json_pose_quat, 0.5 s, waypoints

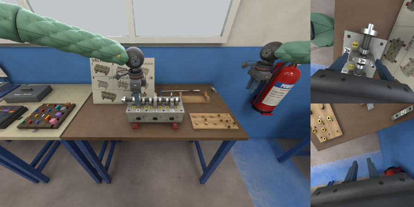R 744 -557 147, 0 0 -100, 100 -9 0, 28. L 665 87 147, 0 0 -100, 100 -1 0, 81. Base. Head 0 39. Camera 146 -4 531, 77 0 -64, 0 -100 0
{"right": {"position": [0.744, -0.557, 0.147], "rotation": [0.000, 0.738, 0.674, 0.001], "gripper": 0.028}, "left": {"position": [0.665, 0.087, 0.147], "rotation": [0.002, 0.709, 0.705, 0.000], "gripper": 0.081}, "base": [0.000, 0.000, 0.000], "head": [0.000, 0.682]}

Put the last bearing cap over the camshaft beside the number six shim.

{"right": {"position": [0.792, -0.532, 0.131], "rotation": [0.001, 0.849, 0.529, 0.003]}, "left": {"position": [0.663, 0.137, 0.179], "rotation": [0.000, 0.748, 0.664, 0.000], "gripper": 0.080}}
